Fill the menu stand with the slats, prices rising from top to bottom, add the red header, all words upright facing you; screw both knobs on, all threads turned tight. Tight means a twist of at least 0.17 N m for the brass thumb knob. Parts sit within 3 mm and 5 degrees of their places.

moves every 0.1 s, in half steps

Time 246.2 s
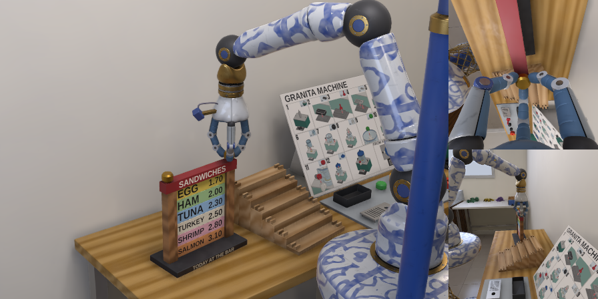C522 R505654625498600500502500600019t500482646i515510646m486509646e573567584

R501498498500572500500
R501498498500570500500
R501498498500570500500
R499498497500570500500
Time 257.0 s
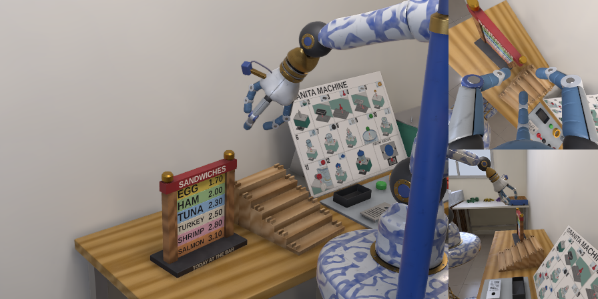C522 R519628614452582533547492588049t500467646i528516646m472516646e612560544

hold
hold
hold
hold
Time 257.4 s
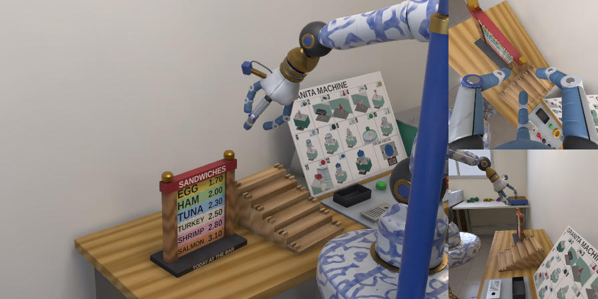C522 R519628614452582533547492588049t500467646i528516646m472516646e612560544

hold
hold
hold
hold
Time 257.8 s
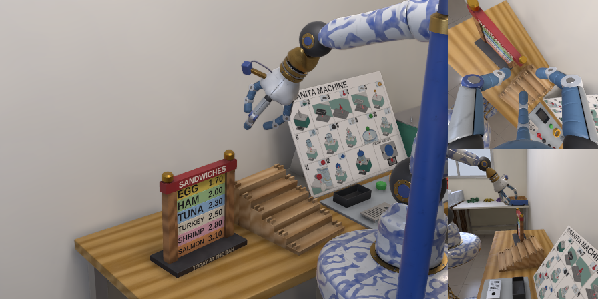C522 R519628614452582533547492588049t500467646i528516646m472516646e612560544

done
